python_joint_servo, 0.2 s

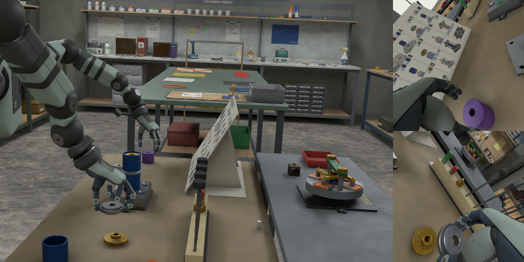R joints 155 52 -8 142 21 36 -35, 376 -312 97, 0 0 -100, 99 -10 0, 51, tips 12 8 104, 20 71 105, 5 72 105, -8 36 47. L joints 113 58 34 80 17 -29 -98, 538 373 66, 0 -1 -100, -70 71 0, 63, tips 13 -2 104, 20 -77 105, 6 -77 105, -9 -34 55. Torso joints 709. Base. Camera 334 -1346 502, 22 95 -21, 98 -21 4
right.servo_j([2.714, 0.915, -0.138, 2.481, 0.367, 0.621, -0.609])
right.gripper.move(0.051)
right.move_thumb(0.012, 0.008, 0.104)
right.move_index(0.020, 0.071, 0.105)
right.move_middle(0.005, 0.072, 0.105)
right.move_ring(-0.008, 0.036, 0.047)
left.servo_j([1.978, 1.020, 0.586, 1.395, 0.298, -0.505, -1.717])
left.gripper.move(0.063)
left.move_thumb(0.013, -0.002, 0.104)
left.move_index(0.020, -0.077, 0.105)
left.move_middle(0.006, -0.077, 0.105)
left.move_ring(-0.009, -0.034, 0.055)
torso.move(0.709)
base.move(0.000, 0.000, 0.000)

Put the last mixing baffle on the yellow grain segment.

right.servo_j([2.711, 0.893, -0.067, 2.490, 0.335, 0.547, -0.715])
right.gripper.move(0.037)
right.move_thumb(0.014, 0.023, 0.104)
right.move_index(0.019, 0.062, 0.104)
right.move_middle(0.005, 0.064, 0.104)
left.servo_j([1.975, 1.020, 0.587, 1.395, 0.296, -0.504, -1.718])
left.move_ring(-0.009, -0.034, 0.054)
